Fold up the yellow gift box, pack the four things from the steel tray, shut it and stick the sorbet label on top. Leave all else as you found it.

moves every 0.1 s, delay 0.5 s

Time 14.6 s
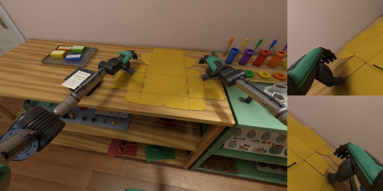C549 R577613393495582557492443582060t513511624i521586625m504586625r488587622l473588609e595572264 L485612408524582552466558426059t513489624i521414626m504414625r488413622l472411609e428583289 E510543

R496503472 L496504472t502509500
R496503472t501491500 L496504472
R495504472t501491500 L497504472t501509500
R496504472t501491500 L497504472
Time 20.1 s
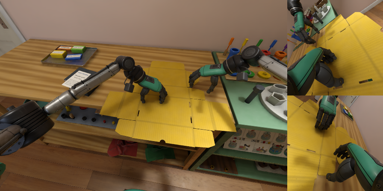C549 R564611356494600503412493547064t516507625i521586625m504586625r488587622l473588609e604557265 L509617342500600500400500501063t515493624i521414625m504415625r488413622l472411609e422577292 E510543

R501501507 L499515504 B496500500
R502501510 L500515507i500499501m499494502 B493500500
R502500511 L500515510t499495500 B490500500
R502500512e492495510 L500515511i499499500 B488500500
R502501512 L500515511499499501500t499498500m500496501 B489500500
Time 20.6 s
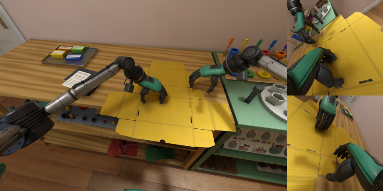C549 R564611357494600503412493547064t516507625i521586625m504586625r488587622l473588609e604557265 L509617343500600500400500501064t515493624i522414625m504415625r488413622l472411609e422577292 E510543

R503501510 L500515508t500495500i500503500m500500501 B491500500
Lt501492500i500505500m500502500
L499516501t501493500i500504500
R500501503 Lt501494500
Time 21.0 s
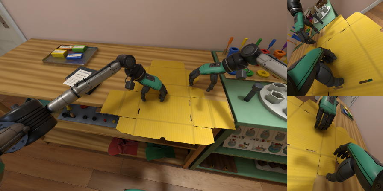C549 R564611360494600503412493547064t516507625i521586625m504586625r488587622l473588609e601556269 L510617346500600500400500501063t515493625i521413626m504415625r488413622l472411609e425577294 E510543

Lt501495500i500503500m501500500
Lt501496500i500502500
Li500501500
Lt501497500
